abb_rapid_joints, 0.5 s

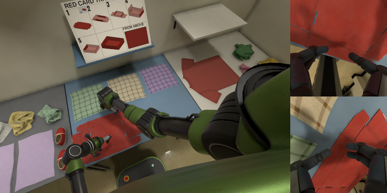R joints -26 27 50 6 -56 166, 553 14 28, -25 -18 -95, -75 -58 31, 34, tips 0 -26 129, 12 25 130, -12 25 130. L joints 3 -23 109 50 -74 98, 343 132 62, 6 -17 -98, 35 -92 18, 56, tips 0 31 130, 12 -30 131, -12 -54 147. Torso joints 750. Base. Camera 94 -26 939, 46 -21 -86, -41 -91 0
T_ROB_R: MoveAbsJ [-26.1,26.8,50.5,5.9,-55.8,166.2], vmax, fine, tool0;
T_ROB_R: g_MoveTo 34.0;
T_ROB_R: Set_thumb [0.0,-26.1,129.5];
T_ROB_R: Set_index [11.5,24.8,130.0];
T_ROB_R: Set_middle [-11.5,25.4,130.1];
T_ROB_L: MoveAbsJ [3.4,-23.4,109.2,49.8,-73.9,98.3], vmax, fine, tool0;
T_ROB_L: g_MoveTo 56.3;
T_ROB_L: Set_thumb [0.0,31.2,130.0];
T_ROB_L: Set_index [11.5,-30.4,130.8];
T_ROB_L: Set_middle [-11.5,-54.0,146.7];
Set_torso [749.9];
Set_base [0.0,0.0,0.0];

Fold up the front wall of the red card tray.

T_ROB_R: MoveAbsJ [-28.2,26.8,49.6,10.0,-50.2,159.7], vmax, fine, tool0;
T_ROB_R: g_MoveTo 34.2;
T_ROB_R: Set_thumb [0.0,-25.7,128.9];
T_ROB_R: Set_index [11.5,24.9,130.0];
T_ROB_R: Set_middle [-11.5,25.3,130.1];
T_ROB_L: MoveAbsJ [3.9,-33.9,109.8,59.9,-57.9,92.7], vmax, fine, tool0;
T_ROB_L: g_MoveTo 45.4;
T_ROB_L: Set_thumb [0.0,31.5,129.9];
T_ROB_L: Set_index [11.5,-30.3,130.5];
T_ROB_L: Set_middle [-11.5,-30.6,130.3];
Set_base [-0.1,0.1,0.0];
